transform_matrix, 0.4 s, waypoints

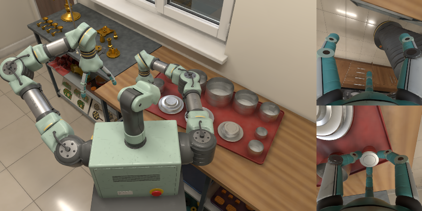R 604 -22 851, -1 1 -100, 3 100 1, 42, tips 0 -28 146, 25 15 146, -25 15 146. L 412 188 1116, 0 0 -100, 0 -100 0, 142, tips 0 82 147, 71 -41 147, -71 -41 147. Base. Camera -486 -50 1919, 68 -3 -73, -4 -100 0
right matrix: -0.999 0.032 -0.005 0.604 0.032 0.999 0.005 -0.022 0.006 0.005 -1.000 0.851; gripper: 0.042; thumb: 0.000 -0.028 0.146; index: 0.025 0.015 0.146; middle: -0.025 0.015 0.146
left matrix: 1.000 0.000 -0.002 0.412 0.000 -1.000 -0.003 0.188 -0.002 0.003 -1.000 1.116; gripper: 0.142; thumb: 0.000 0.082 0.147; index: 0.071 -0.041 0.147; middle: -0.071 -0.041 0.147
base: 0.000 0.000 0.000

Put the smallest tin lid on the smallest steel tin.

right matrix: -0.999 0.032 -0.004 0.604 0.032 0.999 0.005 -0.021 0.004 0.005 -1.000 0.828; gripper: 0.028; thumb: 0.000 -0.005 0.135; index: -0.006 -0.002 0.129; middle: 0.005 -0.003 0.129
left matrix: 1.000 0.000 -0.001 0.412 0.000 -1.000 -0.002 0.188 -0.001 0.002 -1.000 1.117
